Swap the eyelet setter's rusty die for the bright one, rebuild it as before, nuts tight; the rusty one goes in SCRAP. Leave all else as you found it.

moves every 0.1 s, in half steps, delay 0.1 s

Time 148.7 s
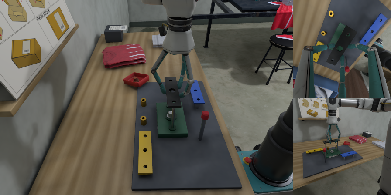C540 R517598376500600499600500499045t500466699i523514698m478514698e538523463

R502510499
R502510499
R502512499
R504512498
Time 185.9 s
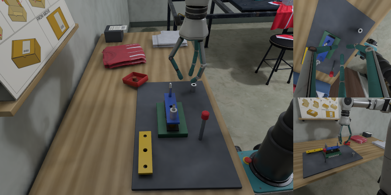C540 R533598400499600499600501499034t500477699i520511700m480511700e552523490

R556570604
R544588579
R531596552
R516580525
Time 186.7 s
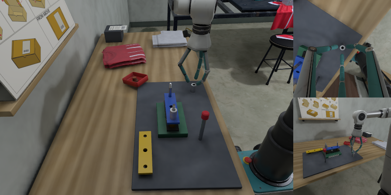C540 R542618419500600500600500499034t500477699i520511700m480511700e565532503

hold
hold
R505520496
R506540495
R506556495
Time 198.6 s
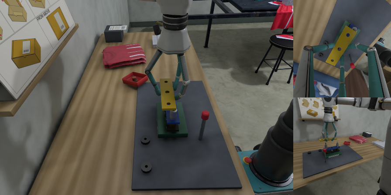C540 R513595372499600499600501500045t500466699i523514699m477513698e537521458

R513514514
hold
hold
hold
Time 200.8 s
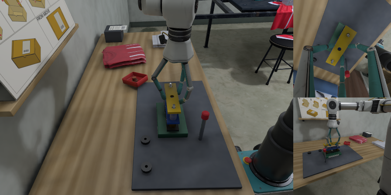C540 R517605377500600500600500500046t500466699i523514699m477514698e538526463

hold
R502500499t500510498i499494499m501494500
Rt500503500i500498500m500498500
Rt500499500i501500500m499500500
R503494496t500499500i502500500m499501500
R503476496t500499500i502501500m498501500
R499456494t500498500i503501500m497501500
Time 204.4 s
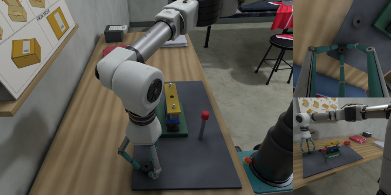C540 R492629328500600500600500499033t500478699i520511699m480511699e538542404

R502502499t500501500i498499499
Rt500506498i492495497m507496497
Rt500510497i486492495m514492495
Rt500511496i484491494m515491494
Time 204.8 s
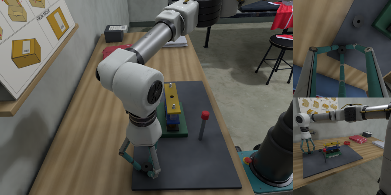C540 R492630328500600500600500499027t500480699i517510699m483510699e538542404

hold
Rt500510497m515493495
Rt500506499i489493497m510496497
R503492501500476500500t500508498i487492496m512494496
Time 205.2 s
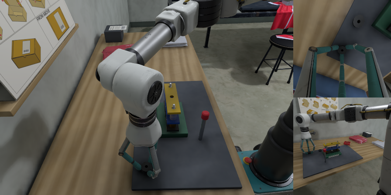C540 R492630328500600500600500499025t500481698i517510699m484509699e538542404

R503476501500432500500t500510497i485491495m514493495
R502452499500392500500t500509498i487492496m512495496
R504426498500368500500t500506498i489493496m510496497
R504408500500358500500t500508498i487492495m511495496
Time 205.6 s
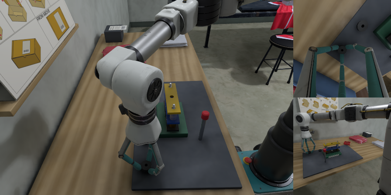C540 R492626328500600500594500535025t500480698i517510699m484509699e537539405

R506396504500356500500t500509498i485492495m513494496
R508390512500354500500t500511497i484491494m514493495
R512388521500354500500
R520394533500354500500t500510497
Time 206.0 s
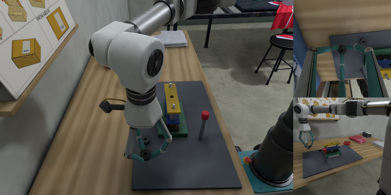C540 R492612329500600500551500586025t500481699i517510699m484509699e536533407

R527402547500354500500m515493495
R535418565500354500500
R540438580500354500500
R545460591501354497500
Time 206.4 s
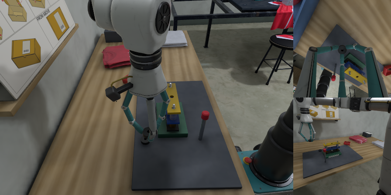C540 R496597336500600500473500596025t500481698i517510699m484509699e534524417

R550478596501354497500
R551488598502354499500
R551496598502352499500
R546504587502354499500e509506598
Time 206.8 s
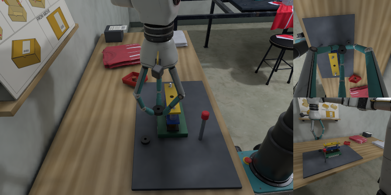C540 R504592353500600500408500539025t500481698i517510699m484509699e534522439

R538514571501354497500e508506574
R527520547501354497500e507512552
R516520525502354499500
R510516511502378499500
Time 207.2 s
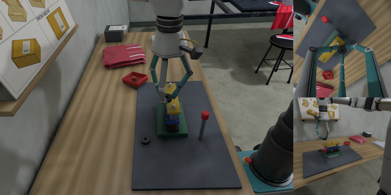C540 R509593363500600500405500470025t500481698i517510699m484509699e535523448

R505508502502420499500
hold
Rt500508498i486492495m512495496
R503498496500496500500t500506498i489493496m510497497
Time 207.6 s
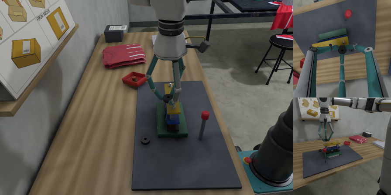C540 R510596365500600500433500425025t500481698i517510699m484509699e535525450

hold
hold
R502498499t500506499
hold
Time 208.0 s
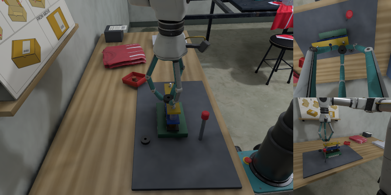C540 R510596365500600500435500424026t500480698i517509699m484510699e535525450

R502498499
hold
hold
R505498497
R509498496
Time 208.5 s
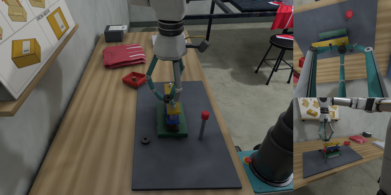C540 R510596365500600500435500424026t500480699i518509699m484510699e535525450

R513498494
R515498490
R515498490i488495496m509496497
R515500490
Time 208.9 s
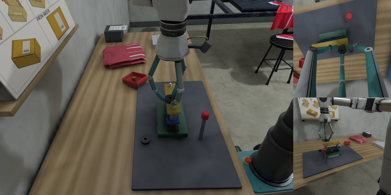C540 R512596364500600500435500424026t500480699i517509699m484509699e535525449

R515500490
R514500493
R513498494
R509500496
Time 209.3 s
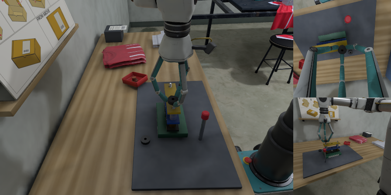C540 R513596363500600500435500424026t500480699i517510699m484509699e535525449

R505504496
R503508496
R503510496
R502510499
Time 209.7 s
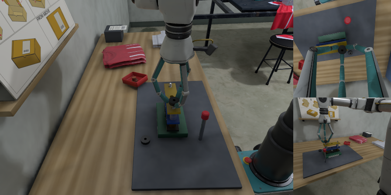C540 R514597363500600500435500424026t500480699i517510699m484509699e535525449

R502510499i488493496
R502512499
R502512499
hold
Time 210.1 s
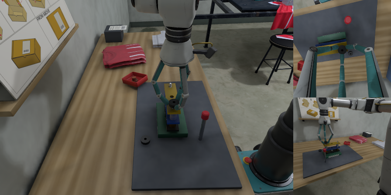C540 R514599363500600500435500424026t500480699i517510699m484509699e535526449

hold
R502500499
Rt501508498i486492495m511495497
Rt501509497i485491494m512494496
Rt501510497i483490494m514494495
R502500499500514500500
R502500499500558500500t501510497i484491494
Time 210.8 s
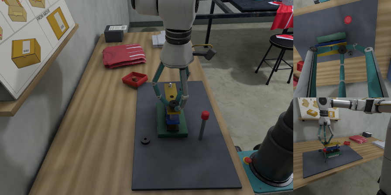C540 R514600363500600500435500424025t500481698i517510699m484509699e535527449

R504500498500604500500t501510497
R504500498500636500500
R504500498501650502500
R504500498501656502500
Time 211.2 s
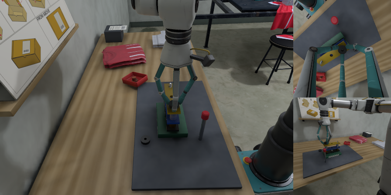C540 R514600363500600500402500478025t500481698i518509699m485510698e535527449

R504500498500658500500e501494502
R503500496500660500500
R503498496500660500500
R503500496500660500500t501510497i483492494m513493496
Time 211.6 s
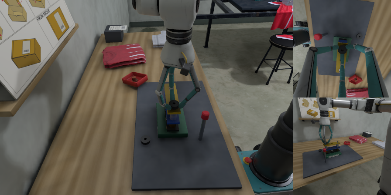C540 R514600363500600500414500551025t500481698i518509699m485510698e535526449

R501500497500660500500t501509498i484493495m511493497
R501500497500660500500t501506498i487495496m508495497
R501500497500660500500t501507498i485493495m510494497
R501500497500660500500t501509497i483492494m513494496e500492500
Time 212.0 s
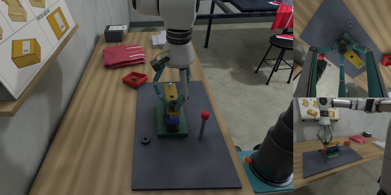C540 R514600363500600500484501599026t500480698i517510699m484509699e535526449

R501500497500658500500t501510497i482491494m514494496
R501500497500658500500t501510497i483491494
R501500497502658499500t501510497
R501500497502660499500t501509497i484491494
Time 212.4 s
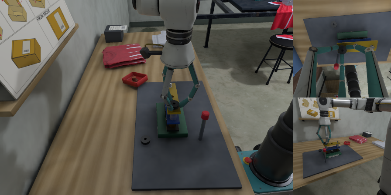C540 R514600362500600499565501576025t500481698i517510699m484509699e535524449

R501500497500660500500
R501500497500660500500
R502500499500660500500
R500500500500660500500e501492502
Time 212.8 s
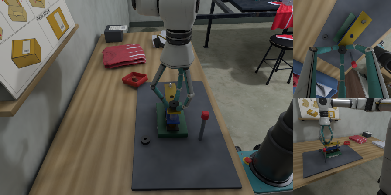C540 R514600362500600500600500499025t500481698i517510699m484509699e535524449

R500500500500658500500
R500498500500658500500
R502500499500658500500
R502500499502660499500t501508498i484492495m512494496
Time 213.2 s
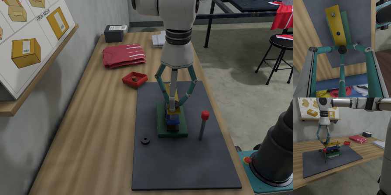C540 R514600362500600499564500423025t500481698i517510699m485510699e535522449

R502500499502630499500t501505499i490496497m507496498
R504500498500544500500t500501500i498499500m502499500
R504500498500450500500t500499500i501500500m500501500
R504500498500382500500t500499500i501501500m499501500
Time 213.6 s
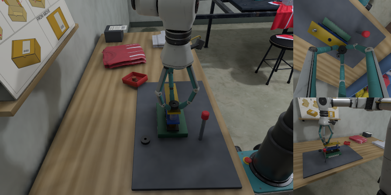C540 R514600363500600500513500401027t500480698i518510699m484510699e535522449

R504502498500350500500t500498500i502501500m499502500e500504500
R504500498500340500500t500497500i502501500m499502500
R504498498500338500500t500498500i502500500
R504498498500336500500t500498500i502501500m496502500
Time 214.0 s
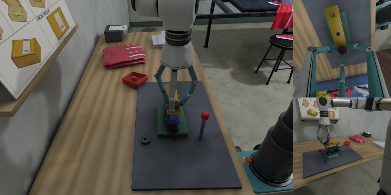C540 R514600363500600500579500438033t500477698i520512699m482512699e535522449

R502498499500336500500
R501498497498336501500t500498501
R501496497498338501500m499500500
R502498499498338501500t500499501
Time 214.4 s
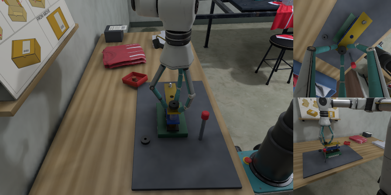C540 R514601363501600500597500523038t500475699i522513699m478513699e535524449

R504498498501338502500t500499500i501500500m499500500
R504498498501336502500
R504498498500336500500
R501498497500336500500
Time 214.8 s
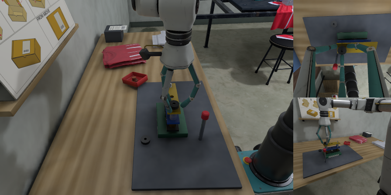C540 R514600363500600500543500590039t500474699i523513699m477513699e535525449

R501498497500338500500
R501498497500338500500e500500500
R502498499500338500500
R502498499500336500500
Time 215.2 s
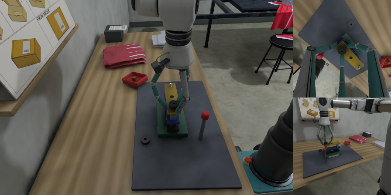C540 R514601362500600500457500590040t500474699i523513699m477513699e535526449

R502498499500336500500
R504498498500336500500
R504498498500338500500
R504498498500338500500
